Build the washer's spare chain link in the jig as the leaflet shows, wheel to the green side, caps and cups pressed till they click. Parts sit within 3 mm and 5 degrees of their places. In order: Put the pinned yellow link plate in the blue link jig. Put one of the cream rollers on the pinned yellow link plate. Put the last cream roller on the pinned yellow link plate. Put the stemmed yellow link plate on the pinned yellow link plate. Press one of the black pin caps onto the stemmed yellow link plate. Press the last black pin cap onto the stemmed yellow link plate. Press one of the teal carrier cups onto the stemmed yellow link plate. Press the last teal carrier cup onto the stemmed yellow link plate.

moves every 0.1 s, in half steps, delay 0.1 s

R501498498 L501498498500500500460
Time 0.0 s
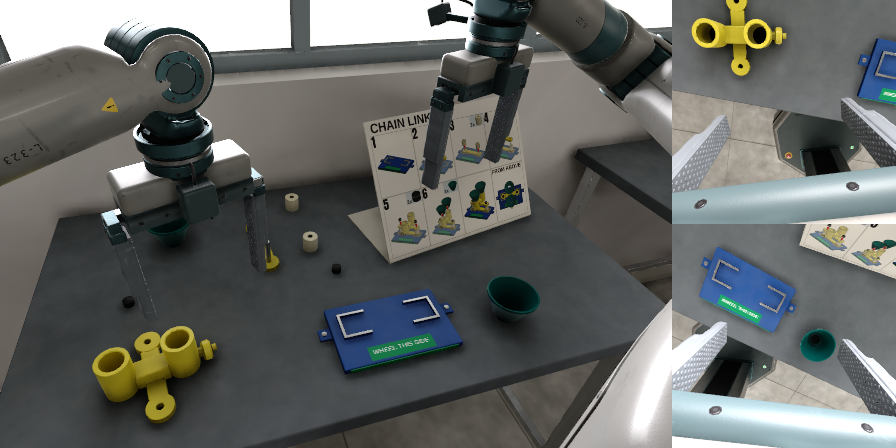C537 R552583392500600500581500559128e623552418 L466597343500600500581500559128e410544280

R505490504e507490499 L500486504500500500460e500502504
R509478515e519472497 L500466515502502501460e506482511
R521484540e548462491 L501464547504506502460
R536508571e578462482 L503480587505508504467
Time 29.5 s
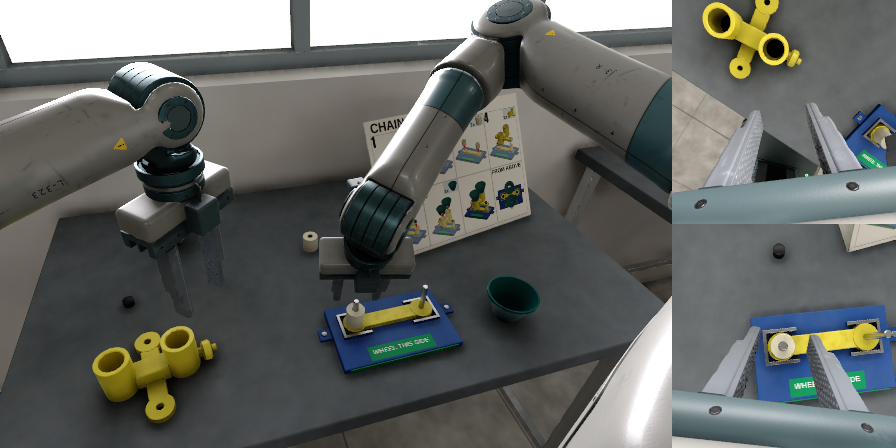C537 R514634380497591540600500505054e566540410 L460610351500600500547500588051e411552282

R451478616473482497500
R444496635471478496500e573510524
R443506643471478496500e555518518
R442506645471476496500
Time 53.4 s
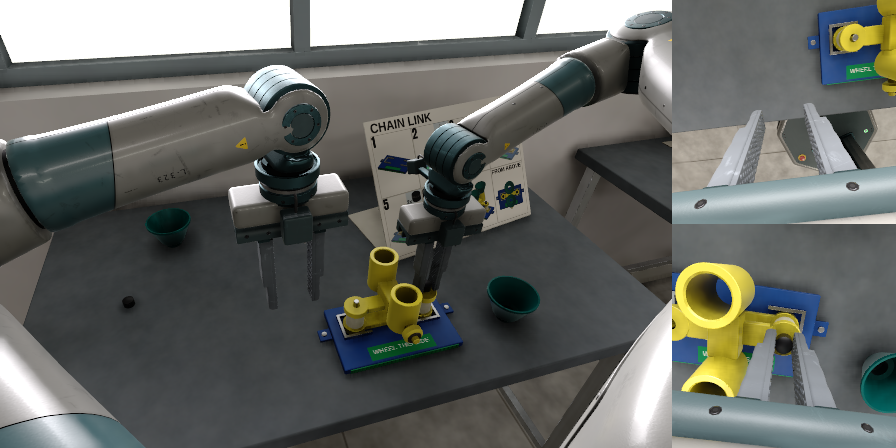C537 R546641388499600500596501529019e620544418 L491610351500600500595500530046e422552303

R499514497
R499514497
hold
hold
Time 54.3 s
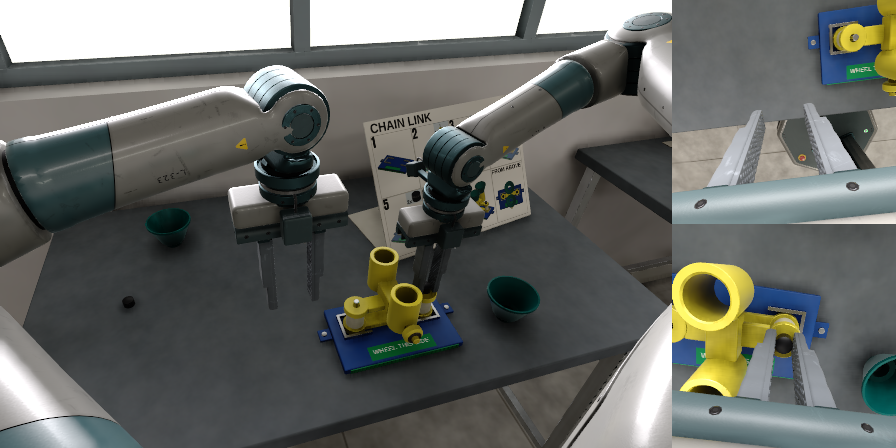C537 R546641388500600500596500529019e620545418 L490610351500600500595500530046e422553303

hold
R499498497500500500515 L490476502500498500496
R499494497500500500511 L474460510500496500500
R499476497 L438460527500492500500
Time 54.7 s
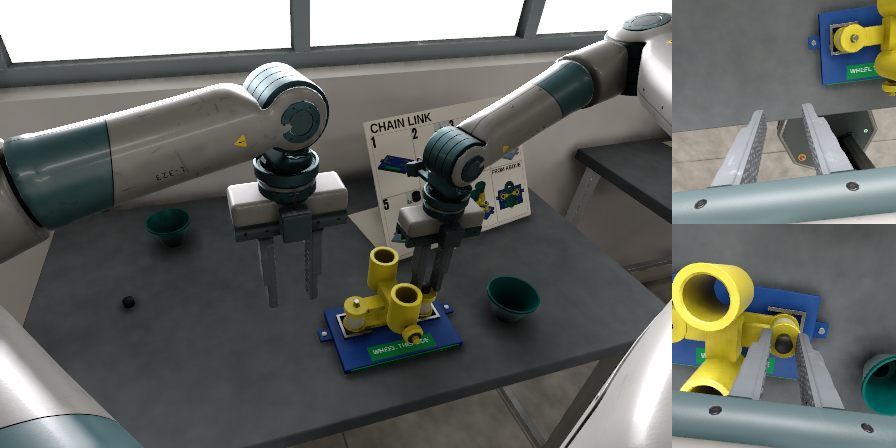C537 R546641388500600500596500529033e620545418 L490608352500600500595500531042e422552303

R501450498 L402480542500490500500
R502418505 L373506555500488500500
R504396515e525438489 L356524563500486500500e476514456
R508394541 L348536566502484501500
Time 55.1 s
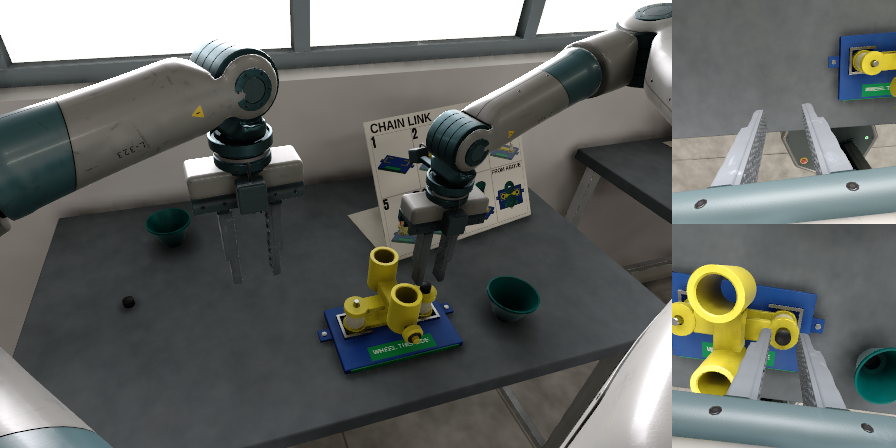C537 R546633388499600500596501529030e621542418 L475606359500600500593500536042e419550298

R515408564 L345540567502484501500
R520420592 L345542567502484501500
R525426610501500498500 L345542567501486503500
R526432614 L345542567501486503500
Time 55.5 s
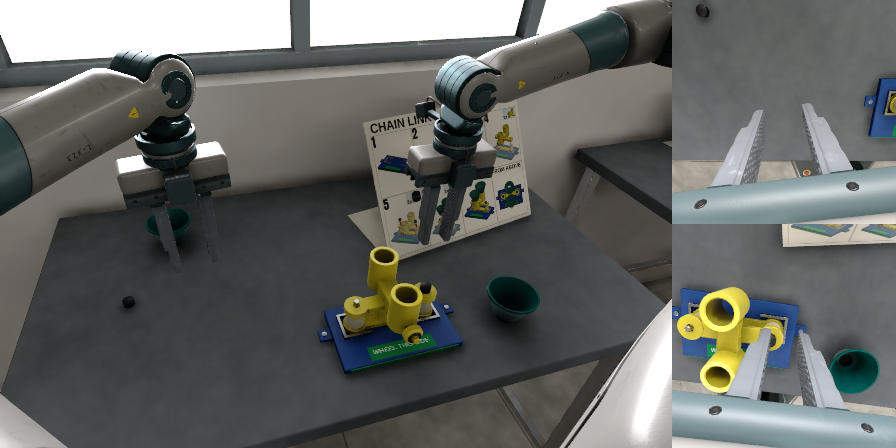C537 R548618399499600500596501529030e629533415 L450612371501600499590499544042e416553293

R524442603 L347542568501486503500
R517462580 L347544568503484503500
R512482556 L351550565503484503500
R508496532 L370568556503486503500
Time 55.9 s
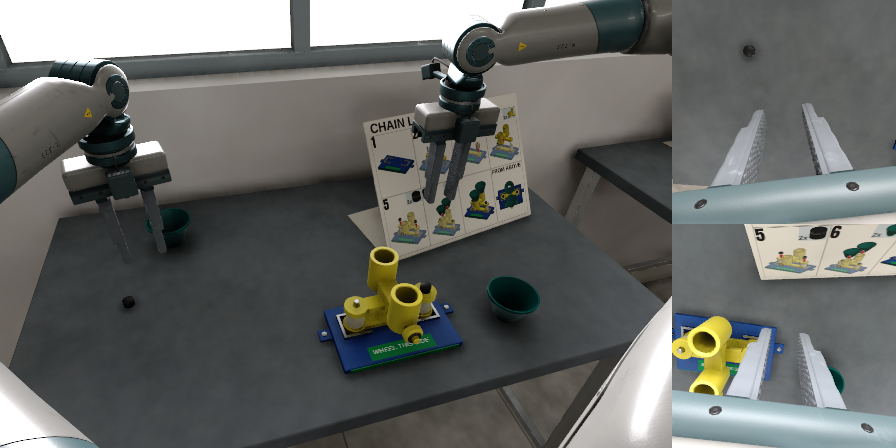C537 R552610416500600500596500529030e637532413 L425619383501600499586499552042e418556297

L397586544503488503500
L435588528503490503500
L463576514503492503500
L485550504
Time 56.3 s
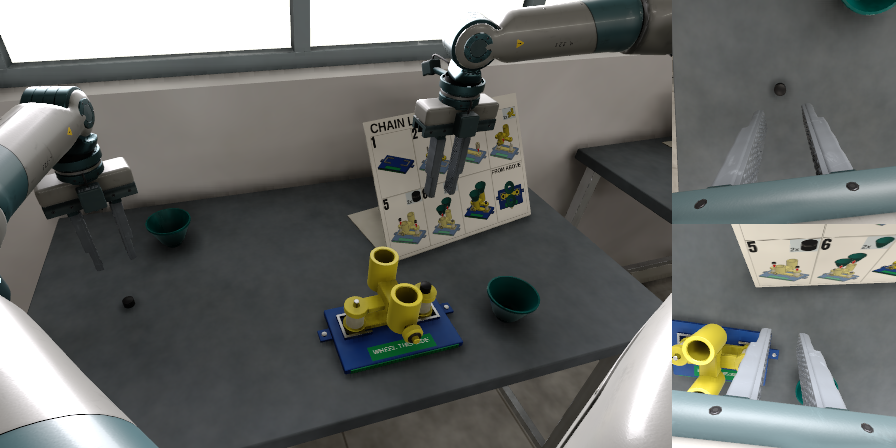C537 R553610419500600500596500529030e637532413 L409632390501600499582499557042e424561305

hold
hold
hold
hold
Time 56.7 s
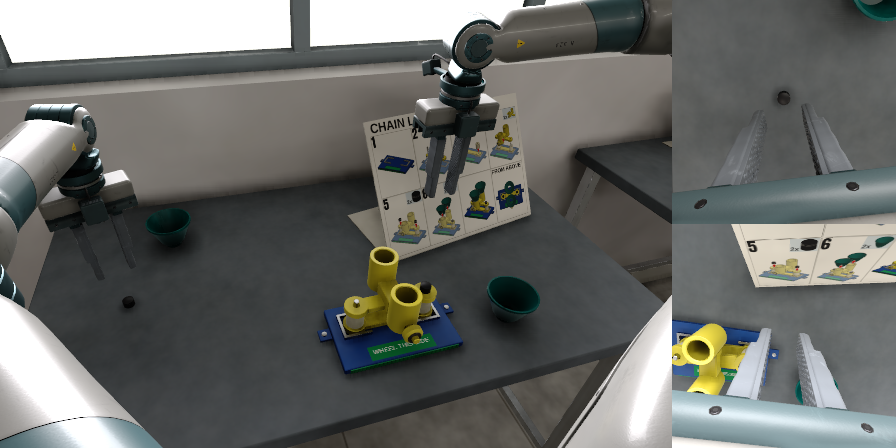C537 R553610419500600500596500529030e637532413 L408637391500600500581500559042e425564306

L502524496
L502552496499500502500
L502584496
L502598496499498502500
L502596496
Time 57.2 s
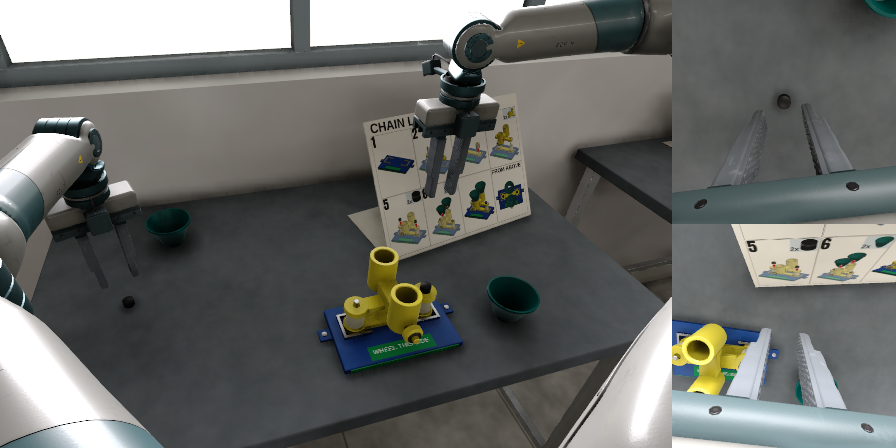C537 R553610419500600500596500529030e637532413 L408643390500600500581500559042e426567307

L502578496
L500548496
hold
L502506496
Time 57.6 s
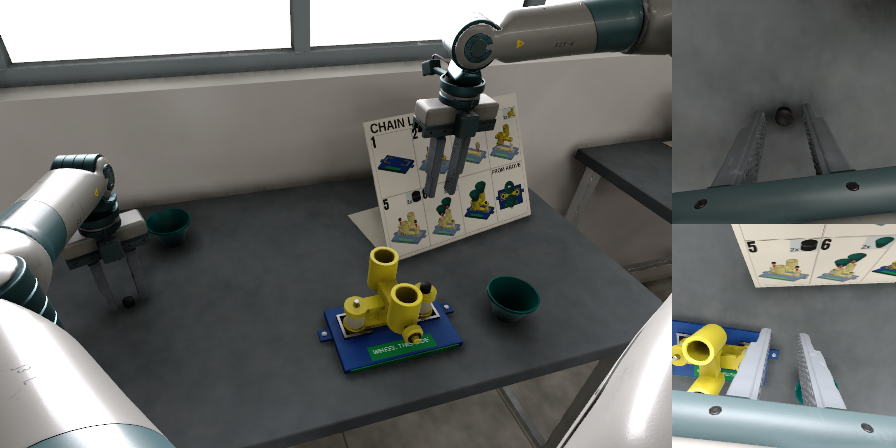C537 R553610419500600500596500529030e637532413 L408657390500600499580501559042e429575309

hold
hold
hold
L501498498500500500460
hold
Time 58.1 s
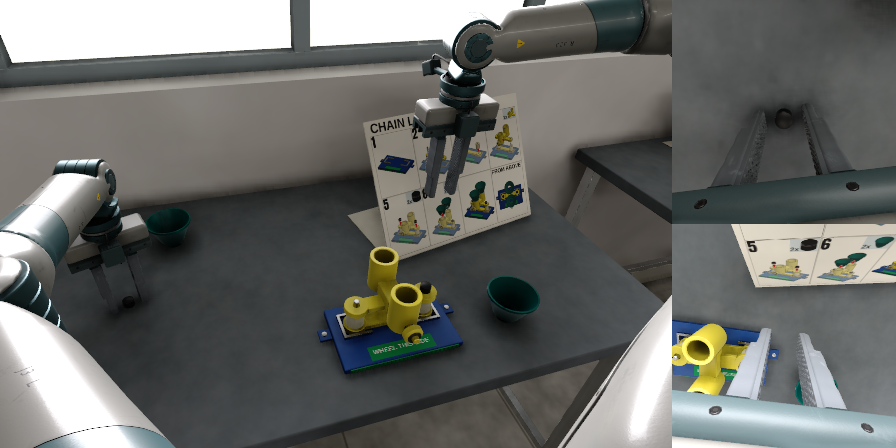C537 R553610419500600500596500529030e637532413 L408658390499600500581501559042e429575309

hold
hold
L502484496
L502460496
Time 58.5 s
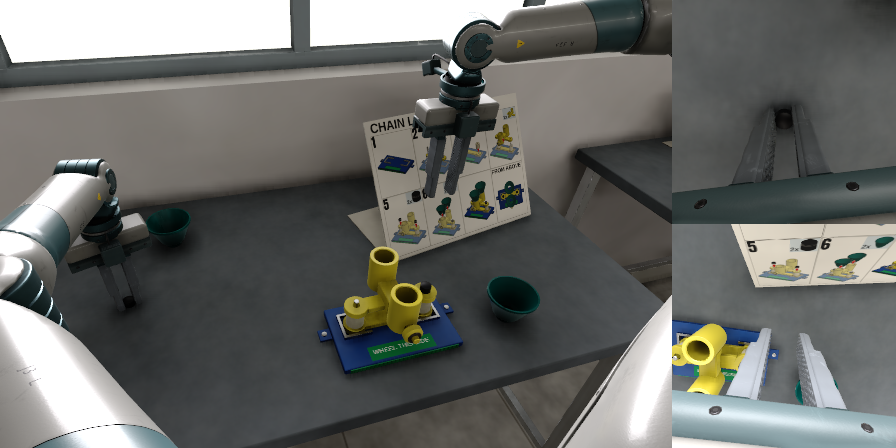C537 R553610419500600500596500529030e637532413 L408658391499600499581501559019e429575309

L511426494
L530394491501502498500
L564386489
L603400485501504498500
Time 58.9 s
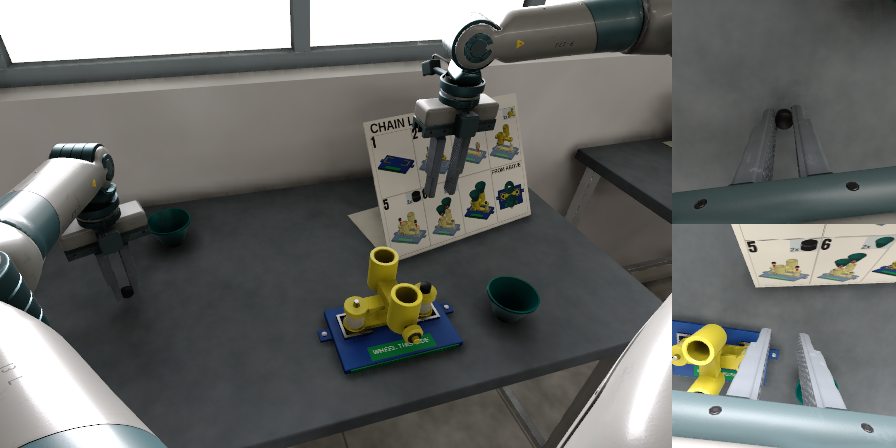C537 R553610419500600500596500529030e637532413 L410649390499600500581501559019e426570307

L635428481
L657452478498504499500
L665466479
L669474479498504499500
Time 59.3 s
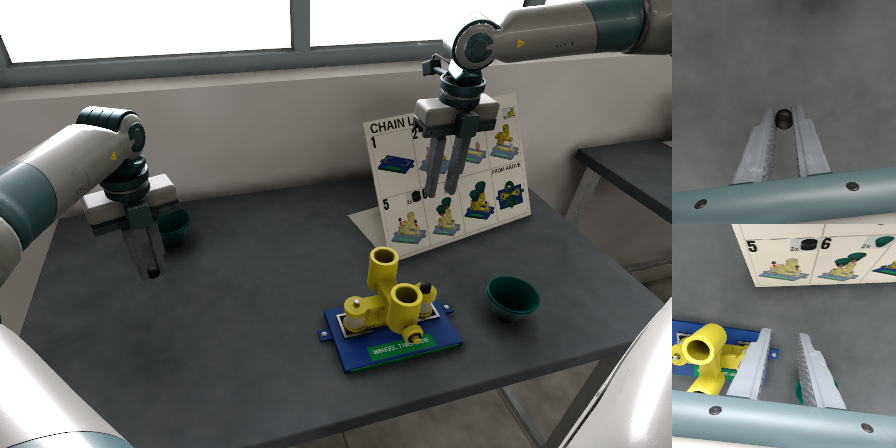C537 R553610419500600500596500529030e637532413 L429636388499600501582501558019e422564302

L669476479499504497500
L670476477499504497500
L670476477
L670476477499504497500
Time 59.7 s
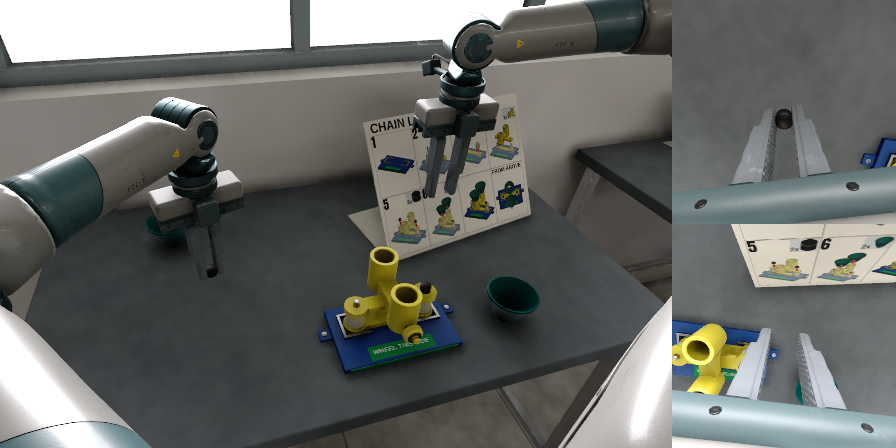C537 R553610419500600500596500529030e637532413 L455631385498600500583501556019e424564305

L669476479
L669476479499504497500
L669478479
L667480478498504499500
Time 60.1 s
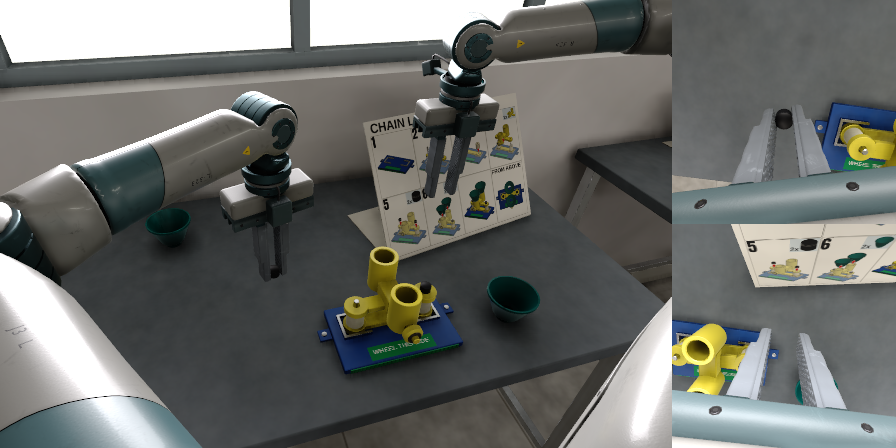C537 R553610419500600500596500529030e637532413 L483628382499600500584501555019e431563314

L651496480
L628522483500504500500
L592546486
L551558490
